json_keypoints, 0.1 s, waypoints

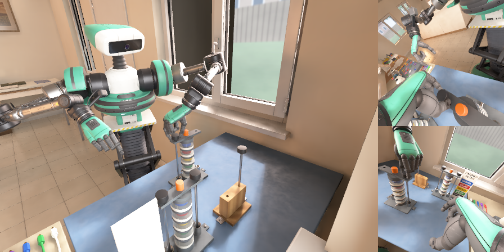R 416 -87 233, -10 31 -94, 94 34 1, 49, tips 15 3 124, 15 90 125, 6 44 75, -10 40 66, -22 39 59. L 458 133 247, -1 0 -100, 23 97 0, 13, tips 23 -28 124, 15 -68 125, 7 -44 63, -10 -42 56, -22 -41 51. Base. Camera 1095 -56 583, -85 33 -41, 38 92 -5
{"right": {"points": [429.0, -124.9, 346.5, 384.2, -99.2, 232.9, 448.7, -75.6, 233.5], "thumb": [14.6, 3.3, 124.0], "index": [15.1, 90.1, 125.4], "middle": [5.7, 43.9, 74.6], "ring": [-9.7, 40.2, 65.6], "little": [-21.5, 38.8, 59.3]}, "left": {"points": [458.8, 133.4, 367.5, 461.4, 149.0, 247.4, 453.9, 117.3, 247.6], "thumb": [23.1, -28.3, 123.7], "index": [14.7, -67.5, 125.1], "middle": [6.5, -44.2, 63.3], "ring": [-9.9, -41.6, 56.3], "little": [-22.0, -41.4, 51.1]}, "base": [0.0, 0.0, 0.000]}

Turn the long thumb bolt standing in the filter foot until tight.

{"right": {"points": [427.8, -124.7, 347.0, 383.1, -99.0, 233.4, 447.6, -75.4, 234.0], "thumb": [14.7, 3.4, 124.0], "index": [15.2, 90.3, 125.4], "middle": [5.7, 44.0, 74.7], "ring": [-9.8, 40.2, 64.0], "little": [-21.4, 38.9, 59.3]}, "left": {"points": [458.6, 134.1, 367.5, 461.0, 143.3, 247.4, 453.9, 124.4, 247.5], "thumb": [16.3, -57.0, 112.7], "index": [20.7, -35.8, 112.0], "middle": [6.6, -44.4, 63.4], "ring": [-9.9, -43.5, 55.4], "little": [-21.5, -41.1, 51.9]}, "base": [0.0, 0.1, 0.000]}
